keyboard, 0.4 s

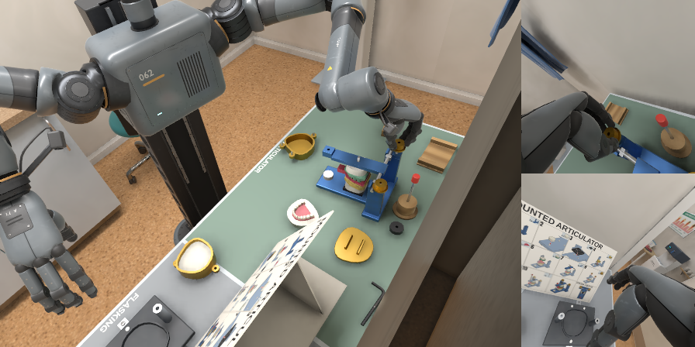R -357 456 249, 0 100 1, 49 1 -87, 96, tips 17 -13 122, 29 106 123, 6 107 125, -18 107 121. L 253 606 596, 4 100 3, -92 5 -40, 17, tips 17 -29 123, 25 -61 124, 6 -63 125, -14 -43 56. Base. Camera 766, -10 75 66, 99 14 0

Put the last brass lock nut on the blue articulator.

L> f12 i1 x15
